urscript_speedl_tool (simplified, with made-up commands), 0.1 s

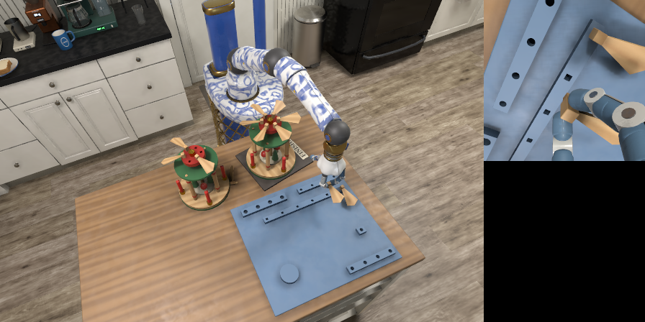R 230 936 607, 2 100 -4, 35 -5 -93, 78, tips 0 -115 124, 13 5 148, -10 4 147. Base. Camera 1033, -7 79 61, 100 8 0

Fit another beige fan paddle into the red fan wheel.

speedl(in_tool([-0.016, 0.000, -0.255, 0.00, -0.02, 0.18]), a=5)
rq_move(142)
set_thumb([0.000, 0.000, 0.000])
set_index([0.000, 0.000, 0.000])
set_middle([0.000, 0.000, 0.000])
set_base([0.000, 0.000, 0.00])
